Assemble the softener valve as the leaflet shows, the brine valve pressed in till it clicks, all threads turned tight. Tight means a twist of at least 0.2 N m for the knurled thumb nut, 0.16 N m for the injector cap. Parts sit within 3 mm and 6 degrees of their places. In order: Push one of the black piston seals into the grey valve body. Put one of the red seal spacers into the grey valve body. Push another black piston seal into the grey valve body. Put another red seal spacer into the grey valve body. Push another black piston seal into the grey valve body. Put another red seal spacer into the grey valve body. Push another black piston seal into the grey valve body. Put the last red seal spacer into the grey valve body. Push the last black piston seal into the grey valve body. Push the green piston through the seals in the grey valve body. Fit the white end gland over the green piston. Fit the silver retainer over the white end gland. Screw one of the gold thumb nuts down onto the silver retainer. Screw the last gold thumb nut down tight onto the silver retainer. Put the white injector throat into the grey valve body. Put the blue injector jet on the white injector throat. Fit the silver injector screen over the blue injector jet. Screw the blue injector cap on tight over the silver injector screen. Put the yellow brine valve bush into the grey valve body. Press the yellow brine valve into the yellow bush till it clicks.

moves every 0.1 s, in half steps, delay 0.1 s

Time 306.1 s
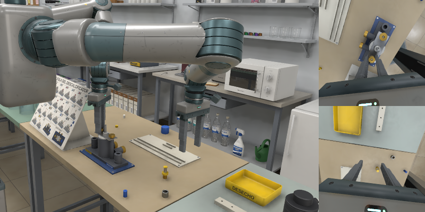C515 R530609502500600500426500432071e530508424 L439616551500600500468500405025e427490612

hold
hold
hold
L497498501500504500514
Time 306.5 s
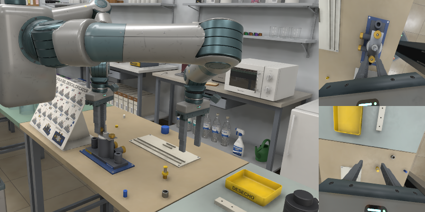C515 R530609503500600500426500432071e530508424 L439616551500600500454500411024e426492614

hold
hold
hold
L496496498
